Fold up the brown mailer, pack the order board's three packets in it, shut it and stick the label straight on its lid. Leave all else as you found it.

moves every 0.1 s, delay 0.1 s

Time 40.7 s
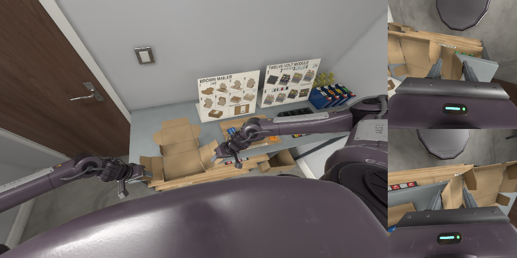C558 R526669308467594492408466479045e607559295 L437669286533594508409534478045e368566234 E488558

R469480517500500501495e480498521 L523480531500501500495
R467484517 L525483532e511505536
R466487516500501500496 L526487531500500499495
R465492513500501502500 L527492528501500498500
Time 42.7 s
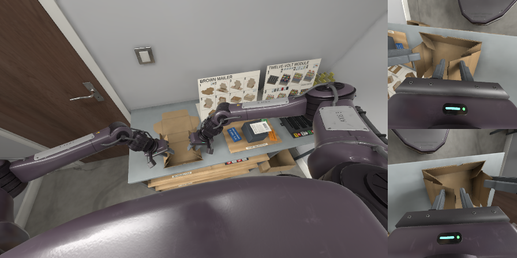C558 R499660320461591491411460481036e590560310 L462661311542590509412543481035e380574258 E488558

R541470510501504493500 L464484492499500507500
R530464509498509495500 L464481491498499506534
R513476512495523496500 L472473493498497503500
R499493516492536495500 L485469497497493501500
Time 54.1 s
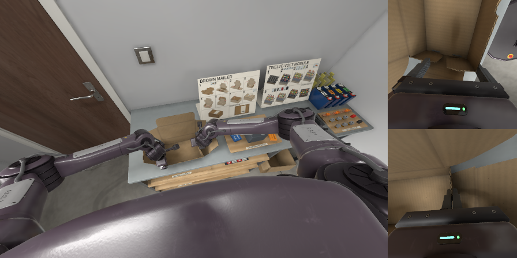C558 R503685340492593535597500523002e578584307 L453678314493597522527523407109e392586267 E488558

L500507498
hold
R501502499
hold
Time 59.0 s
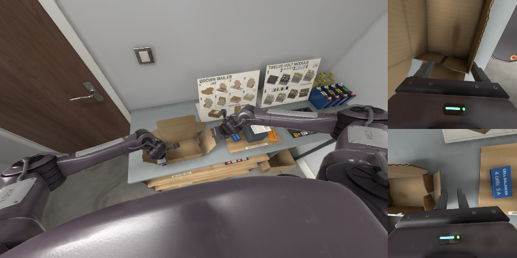C558 R525665344478593530595514527030e603568296 L452679316493597524527525407089e393586268 E488558

R473492493500501497528
R471495493501502494500
R475498493502503492510
R480499494502503492500
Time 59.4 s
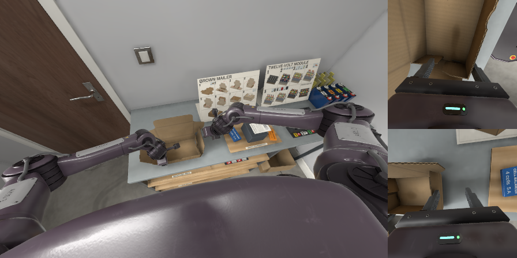C558 R515662342482593531596510526064e597571301 L453679316493597523527524407089e393586268 E488558

R484499496502502493500e471506517
R483503496501501496500 L499503498
R480510494
R481516494
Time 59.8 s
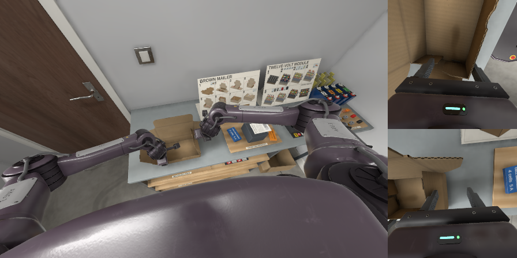C558 R506663339492594533597500523071e583576308 L453679316493597523527524407089e393586267 E488558

R483519495501500500503
R488521496503500501500
R492522497505500502489
R496523497507500502500
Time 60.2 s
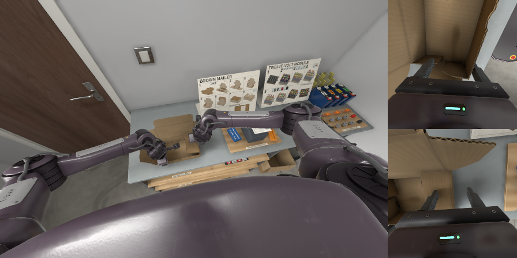C558 R501671338492593536598500522073e579581308 L453679316493597523527524407089e393586267 E488558

R498522498508500502465e498504498
R501523498509499501500
R503520499509499501468
R507515500509500501500
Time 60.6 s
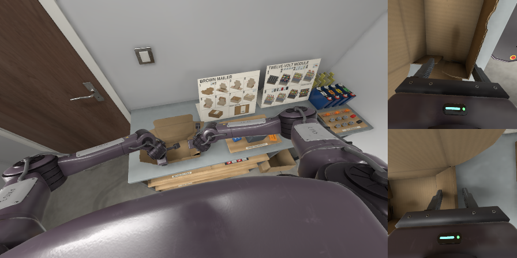C558 R499679338489588546597501522042e579582307 L453680316493597523527524407089e394586268 E488558

R512514501508500501486
R514512501
R515509502501500498500
R517507502500500497492
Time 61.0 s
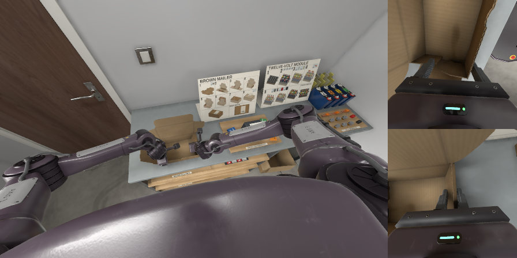C558 R500682339485581556597503523021e579581309 L453680317493597523527524407089e394586269 E488558

R516506502499500497490
R512505501499500497490
R509505500499500497491
R507503499499500498492
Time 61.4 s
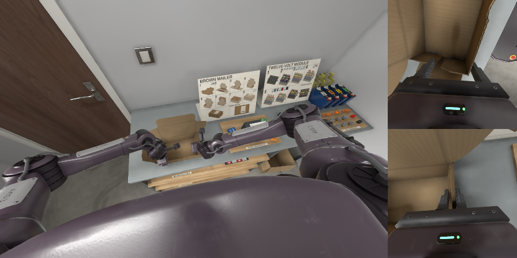C558 R503682339485581556597502522015e581580308 L453680316493597523527524407088e394586268 E488558

R506502499500500498493
R505501499500500498493
R505501499499500498494
hold
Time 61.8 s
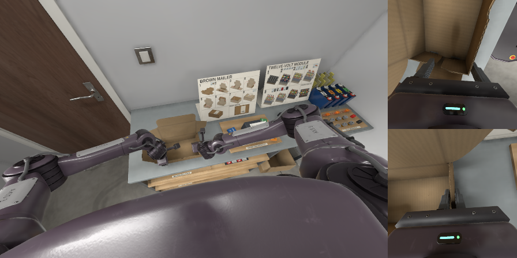C558 R504682339486581556597501522012e581580307 L453680316494597523527524407088e394586268 E488558

hold
hold
hold
hold
hold
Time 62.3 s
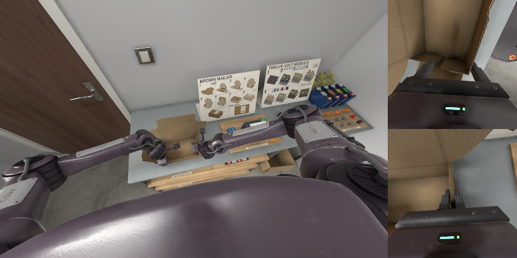C558 R504682339486582556598501522012e581580307 L453680316494597523527524407089e394586267 E488558

L499504499499499500495
L500505500499499500491
L500505500498500500500
R503501500500499499510 L500504501
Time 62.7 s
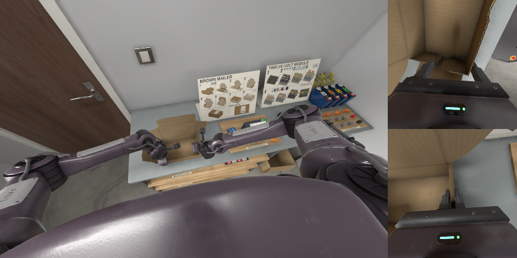C558 R504682339487582556598501522011e581580308 L453680317493597524527524407088e394586268 E488558

hold
hold
hold
L499505497
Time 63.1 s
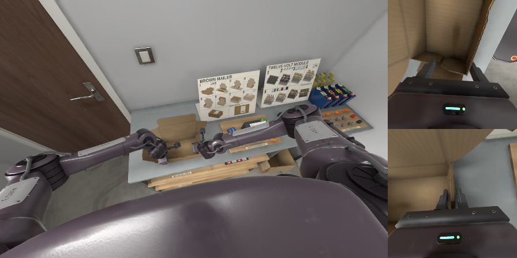C558 R504682339487582556597500522022e581580308 L453680318493597524527525407081e394586268 E488558

hold
R500500500 L499505496
R498503501497501499500
R497506501494502498500
R498509501493501498500
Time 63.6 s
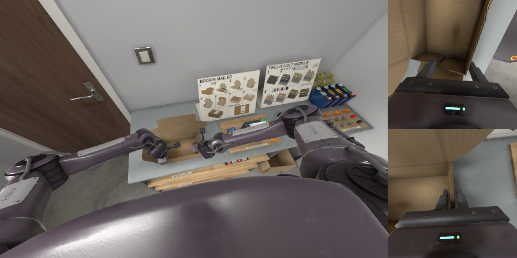C558 R504683339488584553598500522022e580582307 L453680318493597524527525407081e394586268 E488558

R499509500493501498493
R501506499495501499500
R502502499498500500500
R503499499
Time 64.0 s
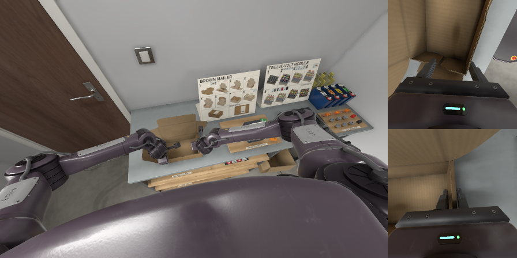C558 R504686339490588546598500520021e580584306 L453680317493597524527525407081e394586268 E488558

R503498500502500500484
R502497500505500501500
R501496500507500501500e500495503
R500495500508499502500
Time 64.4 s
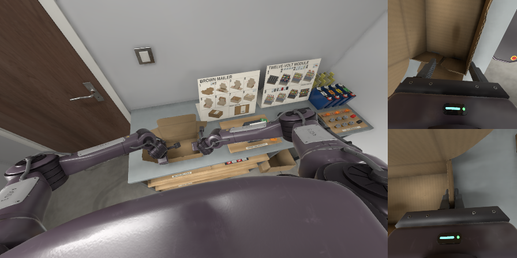C558 R505686339490587549598500520009e580583306 L453680317493597524527525407081e394586268 E488558

R500494500508499502500
R500494500
R499495500
hold
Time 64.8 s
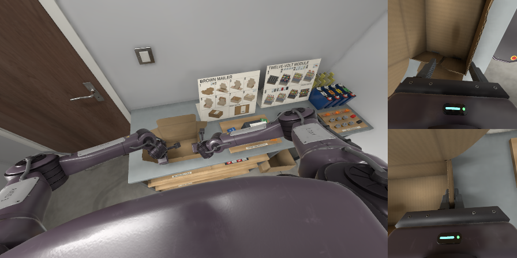C558 R505685339491583554598498519009e580583306 L454680317493597524527525407081e394586268 E488558

hold
hold
R499497501503498503506
R499499501
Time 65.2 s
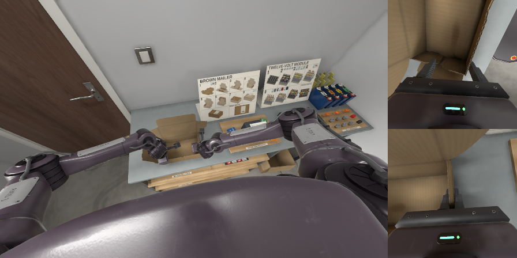C558 R505685339491583555598498520009e580583306 L453680317493597524527525407081e394586268 E488558

R499503500
R499507500
R499508500
R499510499
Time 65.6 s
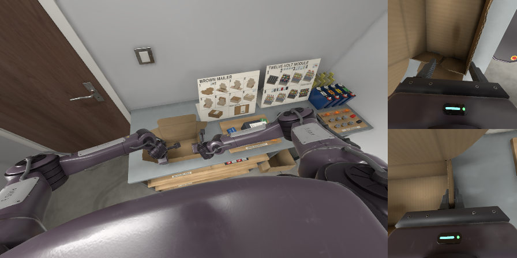C558 R504687340489582556598500520009e579583307 L453680318493597524527525407081e394586269 E488558

R500512499
R500513499500499500511
hold
R500511499
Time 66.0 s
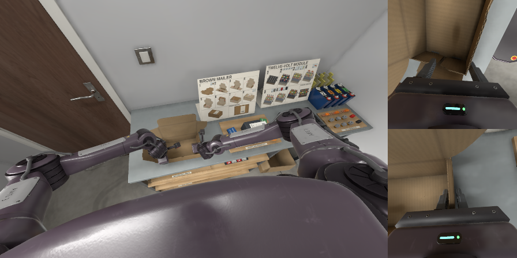C558 R504688340489583555598500520020e579584307 L453680318493597524527525407081e394586269 E488558

R500512500
R500515500
R500517500
R500518501
